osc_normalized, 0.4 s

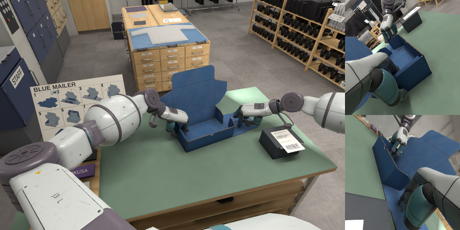R 769 -202 840, 32 19 -93, 42 85 32, 0, tips 29 53 100, 26 58 153, 8 54 93. L 768 100 847, 7 -4 -100, -8 100 -5, 3, tips 20 -44 152, 29 -69 153, 5 -67 153. Base. Camera 89 253 1535, 76 -14 -64, -21 -98 -3

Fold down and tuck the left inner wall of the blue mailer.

[-0.001, 0.004, 0.125, -0.014, -0.029, -0.056, 1.00, 0.000, 0.000, 0.000, -0.001, 0.010, 0.001, 0.000, 0.000, 0.000, -0.001, 0.002, -0.020, 0.000, 0.000, 0.000, 1.00, 0.000, 0.000, 0.000, 0.000, 0.000, 0.000, 0.000, 0.000, 0.000, 0.000, 0.000, 0.000]
